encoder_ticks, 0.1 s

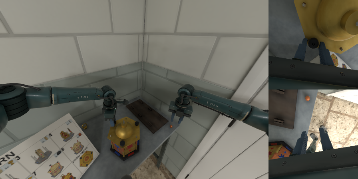R joints 70 53 -75 96 -102 89 70, 479 -283 163, 0 0 -100, -48 -88 0, 31. L joints 93 24 -109 85 -85 73 148, 499 94 158, 0 0 -100, -100 4 0, 30. Torso joints 488. Base. Camera 119 -6 618, 85 -6 -53, -7 -100 0
2840,2654,1191,3140,887,3063,2844,31,3109,2316,810,3020,1078,2874,3734,30,488,0,0,2048

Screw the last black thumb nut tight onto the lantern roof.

2840,2654,1191,3140,887,3063,2844,31,3110,2317,808,3021,1078,2872,3934,30,488,0,0,2048
